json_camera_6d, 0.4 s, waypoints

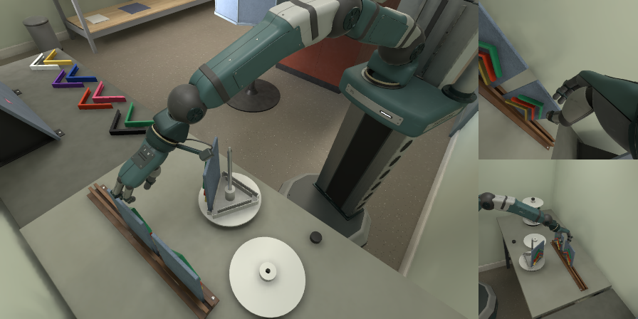R -228 71 567, -33 54 78, -64 48 -60, 28, tips 15 25 124, 21 68 125, 4 69 125. Base. Camera 706, 3 -66 -75
{"arm": {"position": [-0.228, 0.071, 0.567], "rotation": [0.698, 0.692, -0.184, -0.637, 0.482, -0.601], "gripper": 0.028, "thumb": [0.015, 0.025, 0.124], "index": [0.021, 0.068, 0.125], "middle": [0.004, 0.069, 0.125]}, "base": [0.000, 0.000, 0.000]}

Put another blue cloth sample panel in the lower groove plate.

{"arm": {"position": [-0.230, 0.073, 0.569], "rotation": [0.696, 0.695, -0.180, -0.636, 0.480, -0.605], "gripper": 0.028, "thumb": [0.015, 0.025, 0.124], "index": [0.021, 0.068, 0.125], "middle": [0.004, 0.069, 0.125]}, "base": [0.000, 0.000, 0.000]}
